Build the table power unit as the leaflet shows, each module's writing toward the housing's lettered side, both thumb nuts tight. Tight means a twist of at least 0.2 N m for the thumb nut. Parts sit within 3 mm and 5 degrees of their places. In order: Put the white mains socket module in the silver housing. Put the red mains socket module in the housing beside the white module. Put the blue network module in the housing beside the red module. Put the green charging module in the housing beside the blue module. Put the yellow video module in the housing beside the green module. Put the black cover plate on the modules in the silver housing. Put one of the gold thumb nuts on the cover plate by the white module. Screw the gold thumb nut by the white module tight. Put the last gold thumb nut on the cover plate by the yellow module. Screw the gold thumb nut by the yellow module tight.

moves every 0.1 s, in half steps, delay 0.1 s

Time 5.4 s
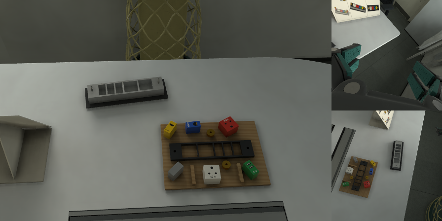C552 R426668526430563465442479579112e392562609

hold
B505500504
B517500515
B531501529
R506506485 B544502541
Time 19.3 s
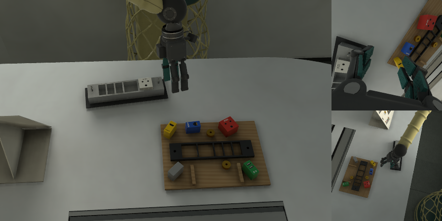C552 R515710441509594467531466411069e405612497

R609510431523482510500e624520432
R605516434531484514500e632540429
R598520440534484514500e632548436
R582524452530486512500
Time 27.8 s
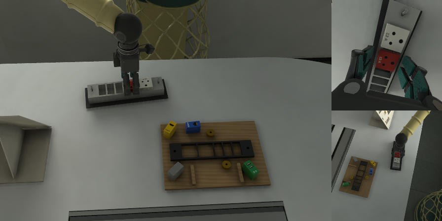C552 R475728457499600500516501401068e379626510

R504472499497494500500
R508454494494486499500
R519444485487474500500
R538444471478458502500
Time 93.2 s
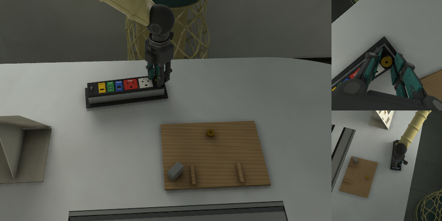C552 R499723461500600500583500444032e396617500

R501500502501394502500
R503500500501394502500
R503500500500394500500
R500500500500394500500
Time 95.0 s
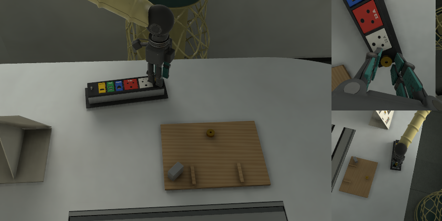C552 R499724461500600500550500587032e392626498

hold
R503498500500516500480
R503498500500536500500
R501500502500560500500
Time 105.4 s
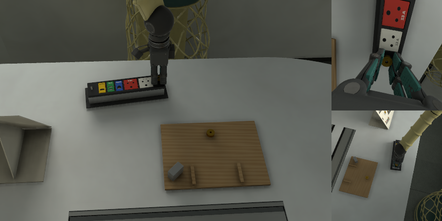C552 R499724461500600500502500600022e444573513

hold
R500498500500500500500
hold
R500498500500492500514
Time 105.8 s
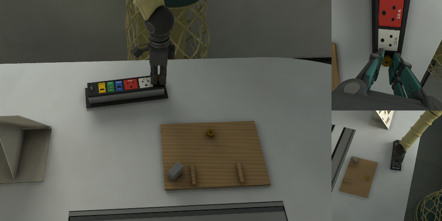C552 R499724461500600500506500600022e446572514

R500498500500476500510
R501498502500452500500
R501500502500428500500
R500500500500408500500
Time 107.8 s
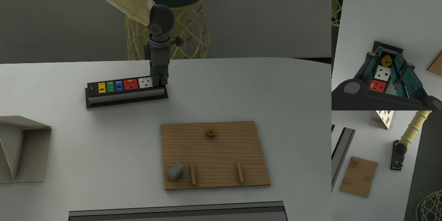C552 R499724461500600500526500403032e400612500

R498500501500454500500
R501500502
hold
R503500500500500500500
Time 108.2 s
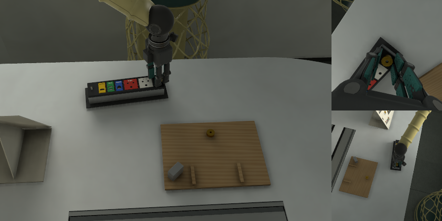C552 R499724461500600500552500415032e398615500

hold
hold
R500498500500516500480
R501498502500536500500
R501498502500560500500
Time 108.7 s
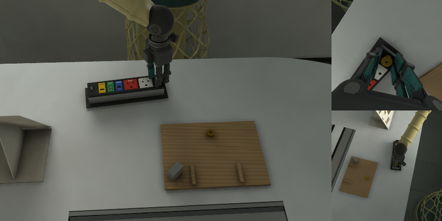C552 R499724461500600500545500411026e398614500

R501500502500582500500
R501500502500592500500
R501500502500596500500
R501500502500596500500
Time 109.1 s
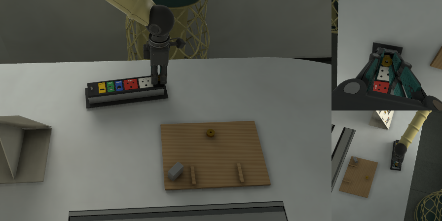C552 R499724461500600500496500400022e401610501

R501500502500596500500
R501500502500596500500
R501500502500594500500
R500500500500588500500
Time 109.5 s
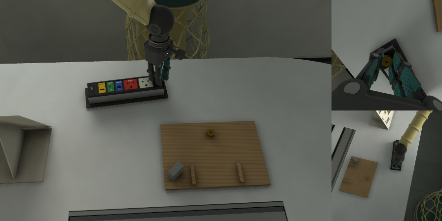C552 R499724461500600500431500427022e406603502

R500500500500576500500
R500498500500546500500
hold
hold
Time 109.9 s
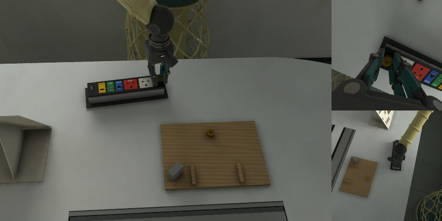C552 R499724461500600500404500472022e410598504

hold
R501498502500518500500
R501498502500534500500
R501498502500542500500e521476507
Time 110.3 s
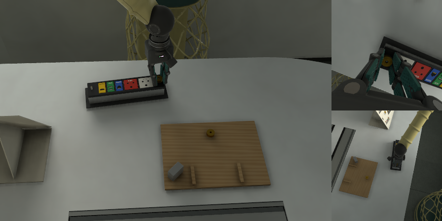C552 R499724461500600500403500477022e411597504

R501498502500542500500
R500498500500542500500
R500498500500542500500
R500498500500542500500
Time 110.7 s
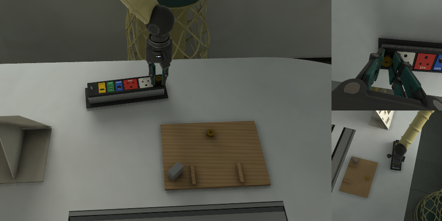C552 R499724461500600500400500508022e415593505

R500498500500542500500
R500498500500542500500
R500498500500540500500
R501498502498542501500
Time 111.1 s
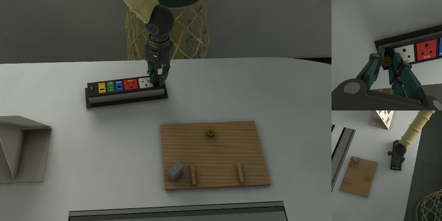C552 R499724461500600501408500539022e420589506

R501498502498542501500
R500498500500542500500
R500498500500542500500
R500498500500542500500
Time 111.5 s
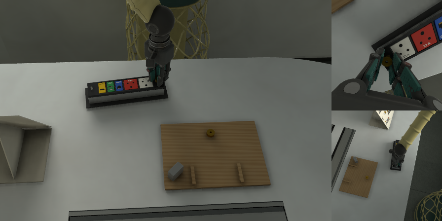C552 R499724461500600500427500568022e426584508

R500498500500542500500
R500498500500542500500
R501498502498542501500
R501498502498542501500
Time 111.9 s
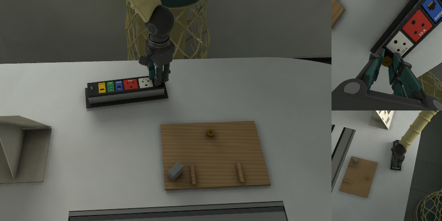C552 R499724461500600501448499585022e430581509

R500498500500540500500
R500498500500532500500
R500498500500522500500
R500500500500500500500
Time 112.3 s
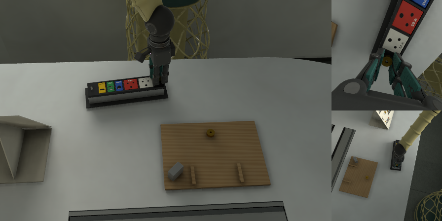C552 R499724461500600500474500597022e437577511

hold
hold
hold
hold
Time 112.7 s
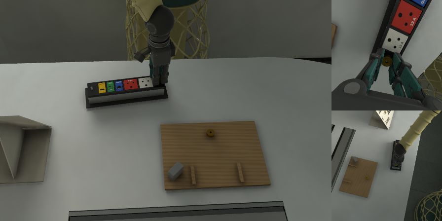C552 R499724461500600501473500596022e436577511

R500500500500504500500
R500500500500524500500
R500500500500544500500
R500500500500536500500
hold
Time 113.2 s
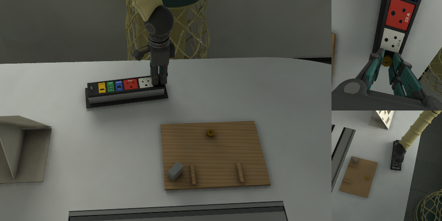C552 R499724461501600501490499600022e439576512

R500500500500508500500
hold
hold
R500500500498504501515
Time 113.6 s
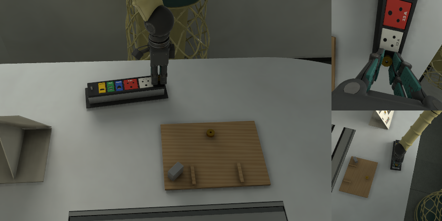C552 R499724461501600501493499600022e440575512

R500500500498504501514
hold
hold
R501498502
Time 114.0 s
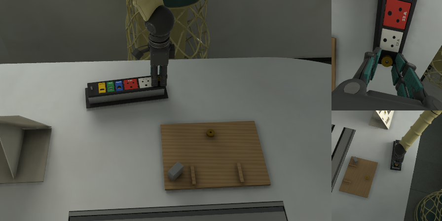C552 R499724460500600500495500600036e441575512

R501492502
R501484502
R501476502
R500474500
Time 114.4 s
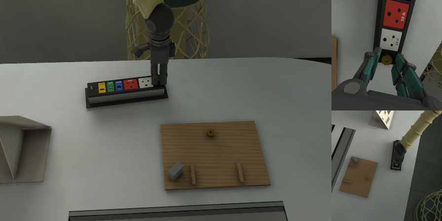C552 R499722461500600500495500600036e441574514

R500484500
R500494500
hold
hold
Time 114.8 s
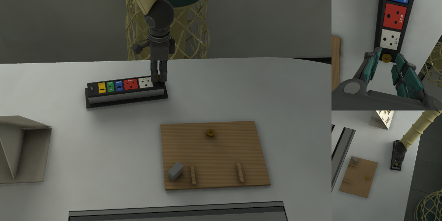C552 R499719461500600500495500600036e439573516

R503490498500486500514
R506480495496470501500
R513468485489448499500
R523460474484430499500
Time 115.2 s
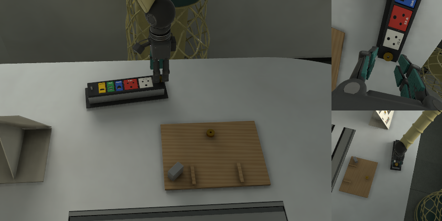C552 R500716460500600498480502598050e437573516

R532462463478420502500
R537470456472418504500
R542478450471416508500
R545484447470416510500
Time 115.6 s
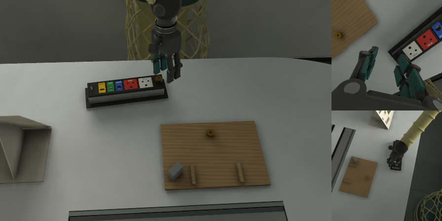C552 R508708450505598480423517562050e430575516

R545492447470416513500
R544496449469416516500
R546498449476416521500e512522470
R546500449486418524500e501540456
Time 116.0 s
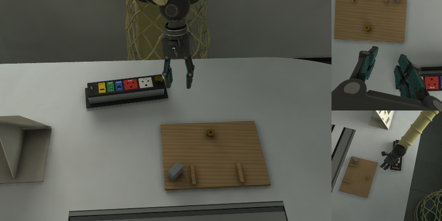C552 R516707440511594466401514509050e431578512

R545504450494424525500e487562444
R539506452502428526500
R535510457510428525500
R535510460511430524500
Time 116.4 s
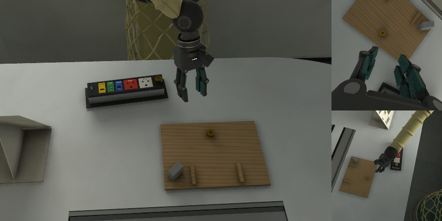C552 R526708428511596473415495448050e431593498

R536514462513430523500
R539520462517426522500
R536526462519422521500
R533534462518422517500
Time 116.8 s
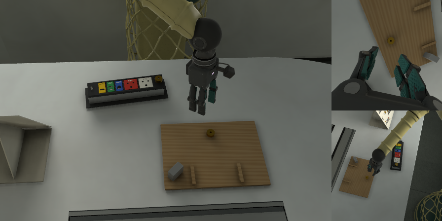C552 R533711421506599487450492414050e435604489

R530538464517424512500
R526540472512438509500
R521538478506454505500
R513526487501476502500
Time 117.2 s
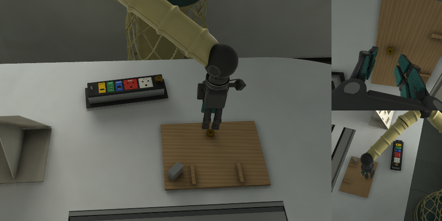C552 R539719414500600500498500400050e445619478

R506514495500492500500
R502506499
hold
hold
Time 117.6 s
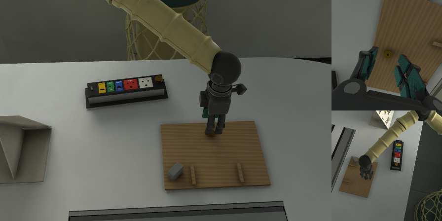C552 R540722412500600501505501400050e448623476

hold
R500506500
R500516500
R500528500
R502534499
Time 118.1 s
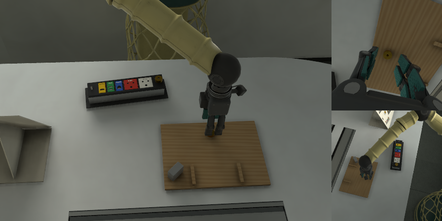C552 R540724412500600501505501400050e448624476

R502536499
R501534502497500500500
R501524502
R500514500
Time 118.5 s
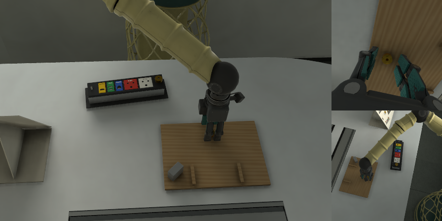C552 R540732412500600500505500400050e449627474

R500506500
hold
hold
R501500502500500500462
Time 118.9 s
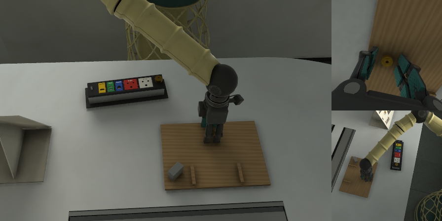C552 R540734412500600500505500400050e449628474

hold
hold
hold
R500498500
